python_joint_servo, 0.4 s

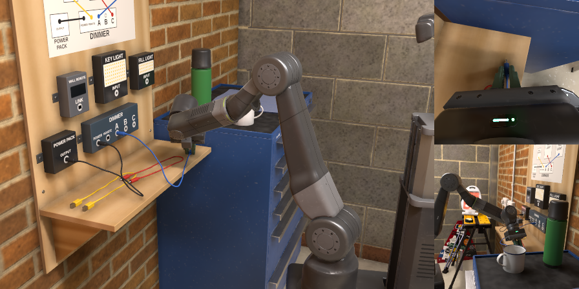R joints 23 31 83 -40 55 83, 519 -376 16, 5 -59 -81, -100 -8 0, 11. Torso joints 278. Base. Camera 188 1148 589, 15 -93 -33, -99 -16 1
arm.servo_j([0.402, 0.549, 1.440, -0.692, 0.952, 1.448])
arm.gripper.move(0.011)
torso.move(0.278)
base.move(0.000, 0.000, 0.000)

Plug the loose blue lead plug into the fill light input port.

arm.servo_j([0.407, 0.525, 1.440, -0.673, 0.939, 1.374])
arm.gripper.move(0.000)
